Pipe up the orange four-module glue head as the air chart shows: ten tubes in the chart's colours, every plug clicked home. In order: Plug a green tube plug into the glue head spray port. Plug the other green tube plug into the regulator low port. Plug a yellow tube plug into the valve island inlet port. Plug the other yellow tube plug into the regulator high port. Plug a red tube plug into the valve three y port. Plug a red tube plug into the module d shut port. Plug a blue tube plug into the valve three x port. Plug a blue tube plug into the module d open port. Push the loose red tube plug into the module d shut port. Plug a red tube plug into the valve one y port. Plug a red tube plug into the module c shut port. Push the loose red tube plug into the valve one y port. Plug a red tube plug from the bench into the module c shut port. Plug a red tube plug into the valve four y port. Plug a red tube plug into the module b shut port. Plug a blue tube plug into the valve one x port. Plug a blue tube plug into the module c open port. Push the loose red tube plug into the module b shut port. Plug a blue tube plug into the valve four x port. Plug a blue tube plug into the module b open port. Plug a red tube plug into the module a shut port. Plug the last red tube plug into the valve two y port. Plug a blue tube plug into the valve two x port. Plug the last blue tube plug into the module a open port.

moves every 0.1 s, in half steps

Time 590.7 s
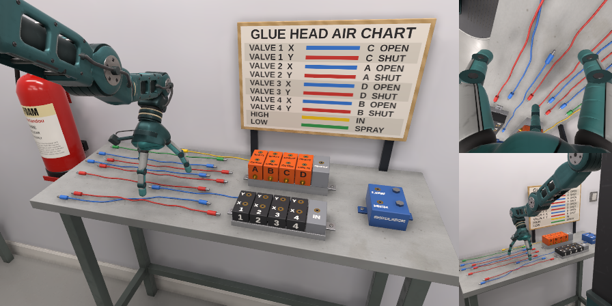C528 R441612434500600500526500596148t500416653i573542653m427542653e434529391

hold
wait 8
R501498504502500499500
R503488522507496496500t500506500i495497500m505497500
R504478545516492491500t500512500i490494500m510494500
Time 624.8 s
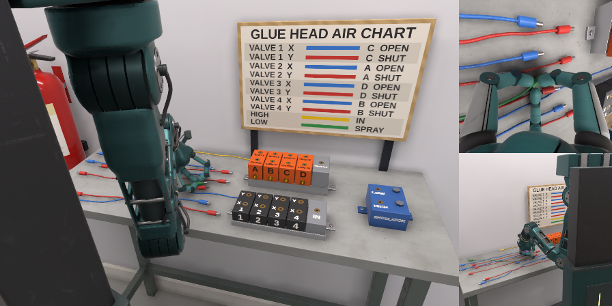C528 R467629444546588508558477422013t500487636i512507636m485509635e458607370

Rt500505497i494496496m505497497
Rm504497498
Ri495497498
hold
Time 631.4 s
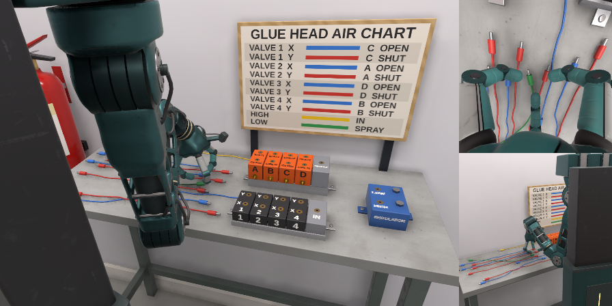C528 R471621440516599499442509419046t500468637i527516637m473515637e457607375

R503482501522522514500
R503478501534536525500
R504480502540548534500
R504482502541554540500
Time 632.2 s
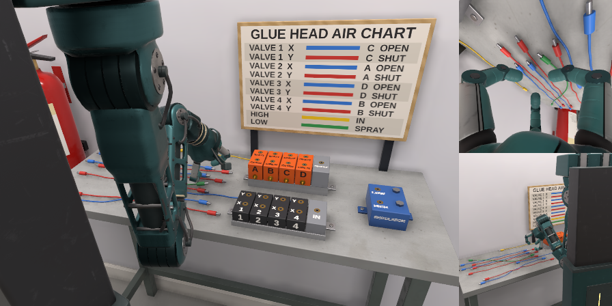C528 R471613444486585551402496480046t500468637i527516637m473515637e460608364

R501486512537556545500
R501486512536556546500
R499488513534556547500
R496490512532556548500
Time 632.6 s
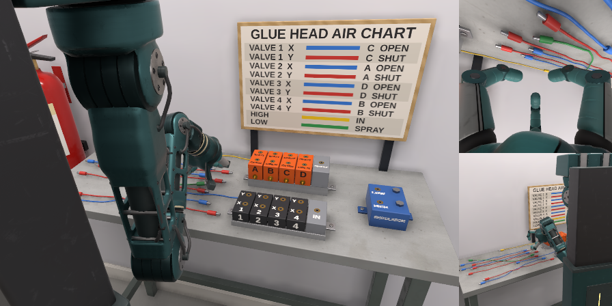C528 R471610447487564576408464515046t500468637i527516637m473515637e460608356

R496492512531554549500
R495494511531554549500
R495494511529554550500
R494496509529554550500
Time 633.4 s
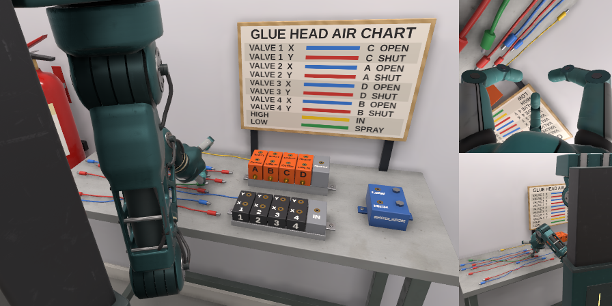C528 R469608451523530592481408535046t500468637i527516637m473515637e461608347

R489506498520552551500t500502500i497498500m502499500
R488506496520554551500t500507500i493496500m507496500
R488508496519556553500t500511500i491495500m509495500
R488510493517556554500t500505500i495497500m504497500
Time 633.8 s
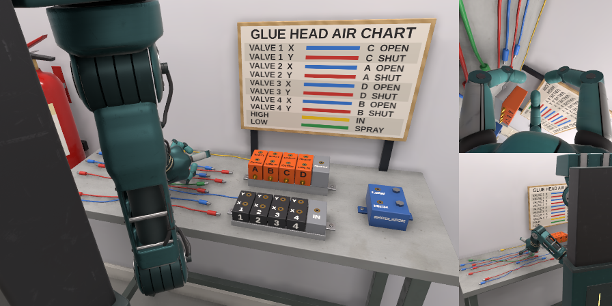C528 R467609450547531583527406520031t500476637i521512637m479512637e462608350

R490510492517558554500t500503500i496497500m504498500
R490512492517560554500t500502500m502499500
R492512491514560553500
R492514491511560553500t500500499i497498498m503498498
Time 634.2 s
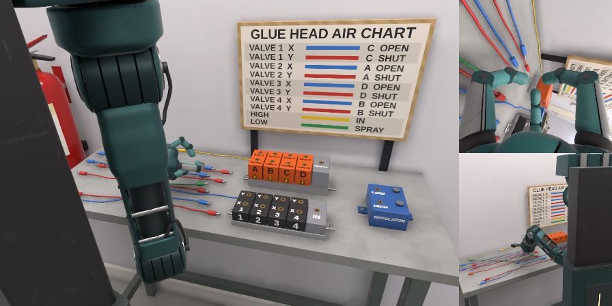C528 R466612448563542566560420494026t500478637i518510637m482511637e460608356

R493514490510560551500t500504497i492495495m509495495
R494514492510562551500t500501500i500500499m501500500
R497516492509562549500i502501502
R498516494508564548500i504502503
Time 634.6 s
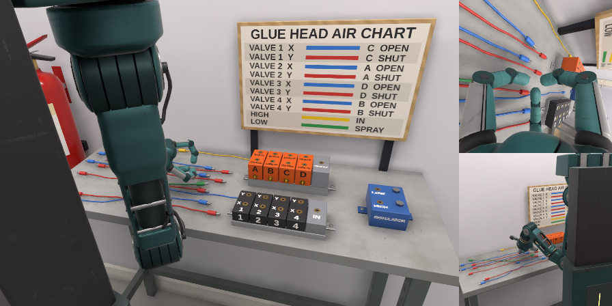C528 R465616445567565537574450454021t500480636i516509636m484509636e457608364

R501516494507564546500
R502518496505566547500
R502518496503564544500
R503518498500552532500
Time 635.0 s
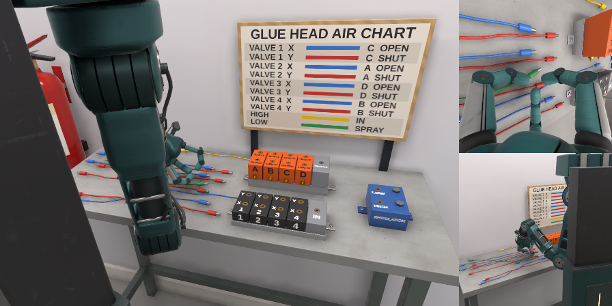C528 R465620443554584511557473422023t500480636i517510637m483510636e456607371

R503520498498534518500
R502514499498516508500
R502506499
hold
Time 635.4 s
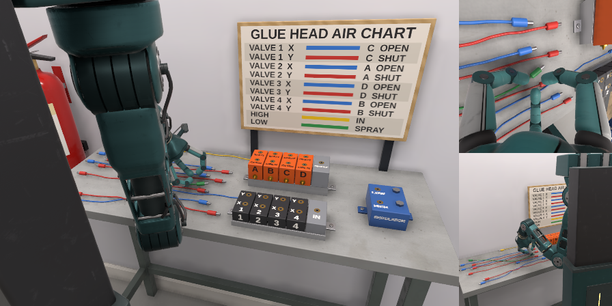C528 R465623443550587504549475417023t500480636i517510637m483510636e456607373

R500500500500500500500
hold
R501502502t500501500i499500500
R509512499499498503500t500503499i497498498m503498499
R516524499498496504500t500501500i499500500m500500501
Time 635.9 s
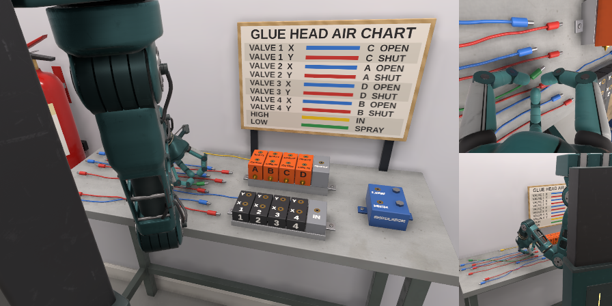C528 R466624443549587504550476417020t500481636i516509636m484509636e457607373

R517528500t500501500m501500500
R514526503
R508520502
R504518499t500502500i498499500m502499500
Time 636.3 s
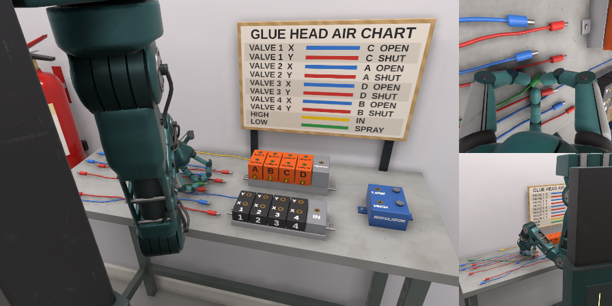C528 R468629443548588504551476418020t500482636i516509636m484509636e458607370

R503514498t500505500i496498500m503498501
R504514499
R504514502t500504500i496497500m503499501
Rt500498500m503498501
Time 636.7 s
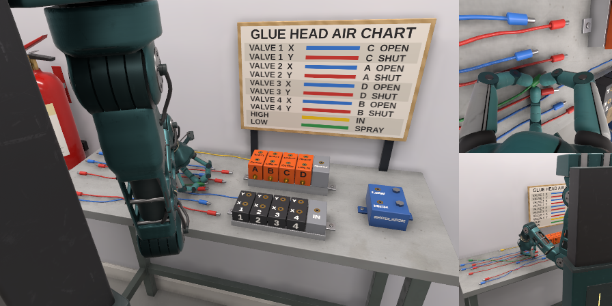C528 R468629443548588504551476418014t500486636i514508636m487507636e458607370

Rm499501501
Ri496498500
hold
Ri496498501
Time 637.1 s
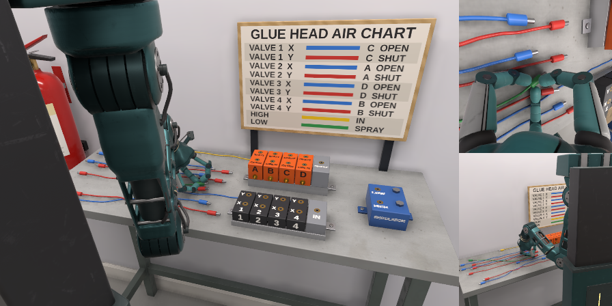C528 R468629443548588504551476418014t500484636i513508636m487508635e458607370

Ri500500501
Rt500502499i498499499m502499499
Rt500504498i495497497m504498498
R503514501t500504498i494497497m505497497
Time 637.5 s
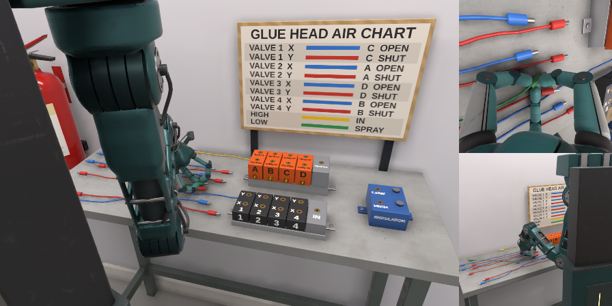C528 R468629443548588504551476418013t500485635i512507634m487507635e458607370

hold
hold
hold
R503500501
R504486502502500499500
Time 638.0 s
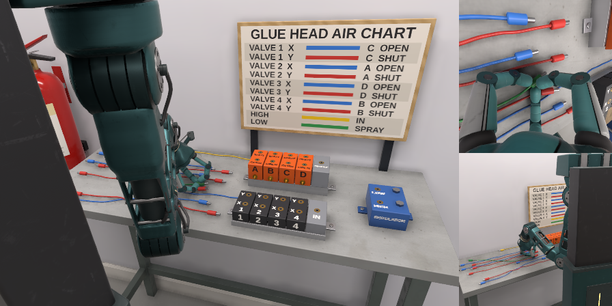C528 R468629443548588504551475418010t500485635i509505632m488507635e458607370

R506464501507504503500
R512444499513508508500t500503499i499500501m504498498
R528422495519516521500t500502499i501500501
R550412495526524531500m503498498
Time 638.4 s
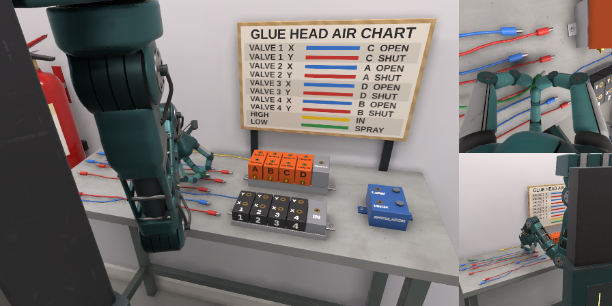C528 R471619443541591508548486413009t500485636i508505633m488507636e459607373

R574416496525530534500i500500501
R589430496522532533500t500503498i499500500m504498497
R599446493520532530500m505497497
R605458492519530528500m504498498
